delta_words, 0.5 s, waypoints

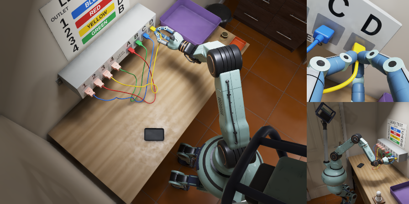R 64 937 805, -81 5 59, 59 0 81, 2, tips 0 -9 147, 7 3 146, -9 5 146. Base. Camera 1978, 4 92 39, 100 -4 0

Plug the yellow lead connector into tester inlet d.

R left 1 down 1 away 1 close 2t500512494i486492491m514491491 B500500500
